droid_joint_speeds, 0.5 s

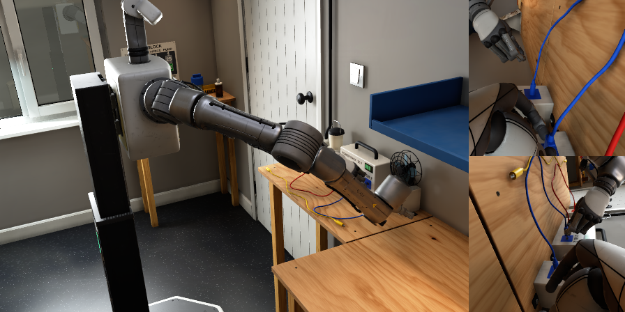R joints 55 67 -99 65 20 35 -2, 725 -457 61, 71 0 -71, 0 100 0, 14, tips 16 29 122, 18 72 124, 7 46 80, -11 43 71. L joints 54 1 -69 54 11 -24 -11, 749 -205 48, 74 -1 -67, -3 100 -4, 3, tips 18 -38 122, 19 -66 124, 7 -49 67, -12 -47 60. Torso joints 784. Camera -212 -1528 845, 32 87 -38, 93 -37 -7

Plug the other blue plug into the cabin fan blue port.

[0.00, 0.00, 0.00, 0.00, 0.00, 0.00, 0.00, 0.86, 0.000, 0.000, 0.000, 0.000, 0.000, 0.000, 0.000, 0.000, 0.000, 0.000, 0.000, 0.000, 0.01, -0.02, 0.00, -0.06, 0.01, 0.04, -0.01, 1.00, 0.000, 0.000, 0.000, 0.000, 0.000, 0.000, 0.000, 0.000, 0.000, 0.000, 0.000, 0.000, 0.000]
